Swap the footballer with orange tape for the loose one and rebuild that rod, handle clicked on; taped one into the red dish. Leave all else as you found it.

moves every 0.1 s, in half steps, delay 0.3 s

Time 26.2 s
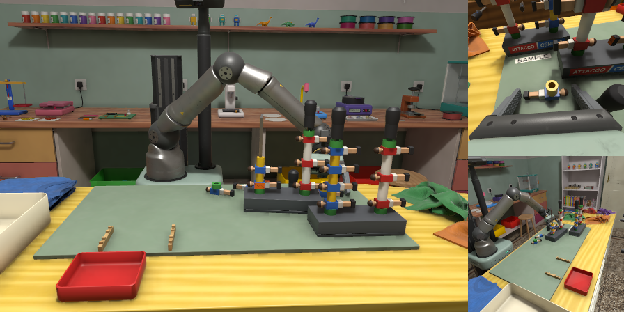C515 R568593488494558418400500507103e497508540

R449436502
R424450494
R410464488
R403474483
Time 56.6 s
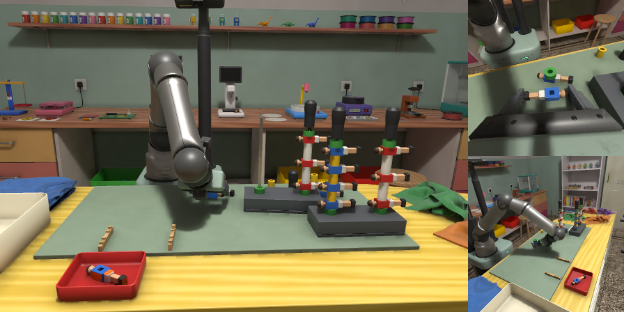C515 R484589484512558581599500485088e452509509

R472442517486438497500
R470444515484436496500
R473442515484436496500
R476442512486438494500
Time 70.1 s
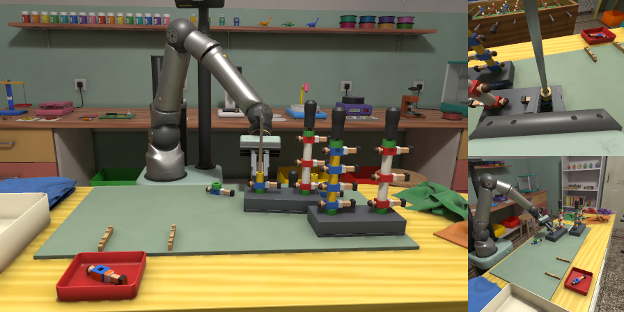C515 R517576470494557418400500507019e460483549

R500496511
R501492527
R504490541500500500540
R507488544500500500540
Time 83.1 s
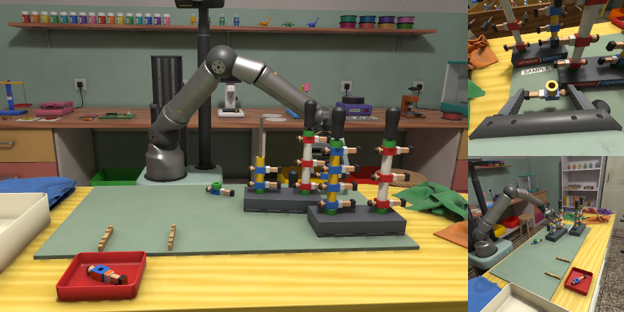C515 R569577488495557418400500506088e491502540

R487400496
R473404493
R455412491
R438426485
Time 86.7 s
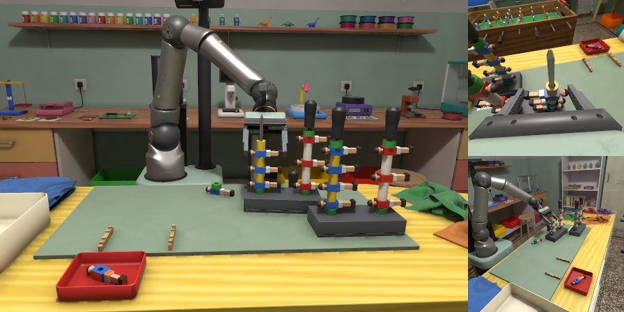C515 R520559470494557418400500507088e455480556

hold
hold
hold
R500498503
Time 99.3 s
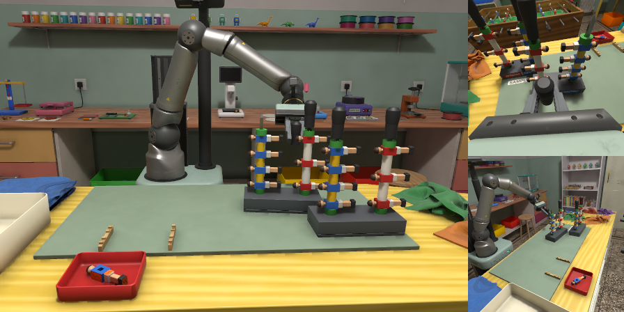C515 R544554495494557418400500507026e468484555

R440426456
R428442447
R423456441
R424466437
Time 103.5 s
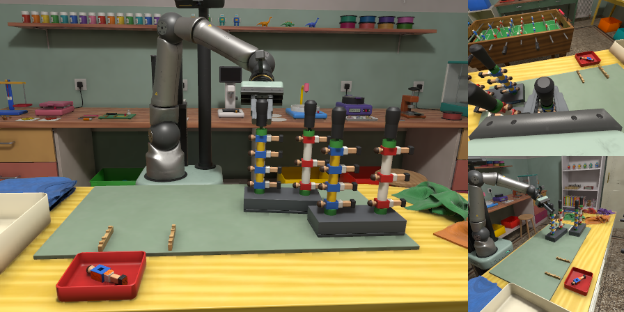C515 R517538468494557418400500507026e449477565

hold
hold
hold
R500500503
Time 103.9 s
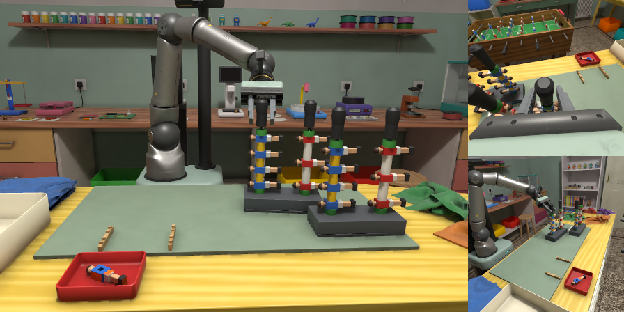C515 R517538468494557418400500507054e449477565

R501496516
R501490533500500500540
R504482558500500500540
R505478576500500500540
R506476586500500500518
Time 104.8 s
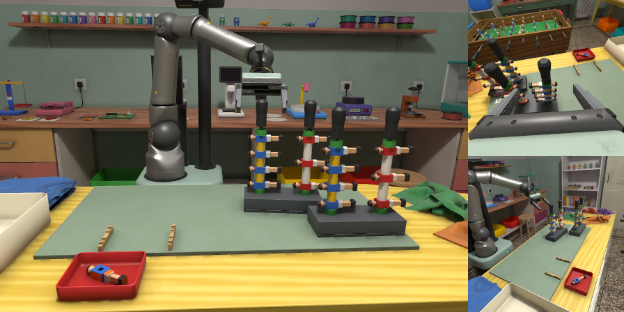C515 R519533488494557418400500507110e445476575

hold
hold
hold
hold
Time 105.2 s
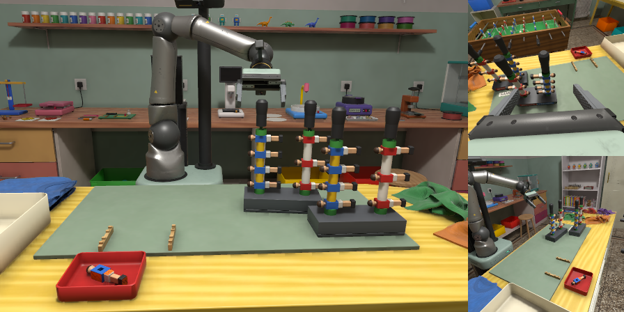C515 R519531496494557418400500507110e442475580

hold
hold
hold
hold
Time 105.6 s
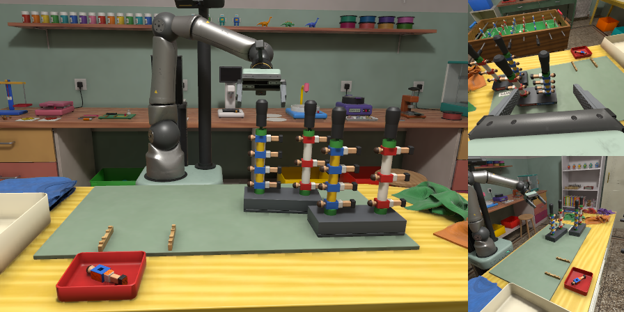C515 R519531496494557418400500507110e442475579

hold
hold
hold
hold
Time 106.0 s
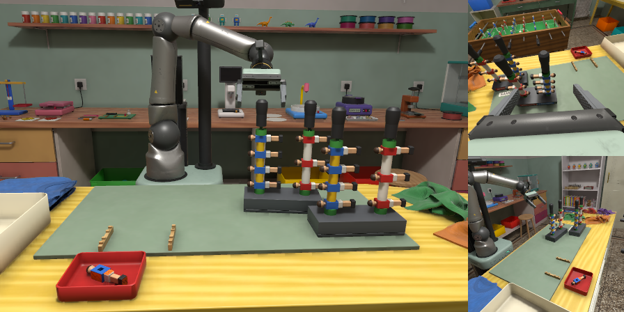C515 R519531496494557418400500507110e442475579

done
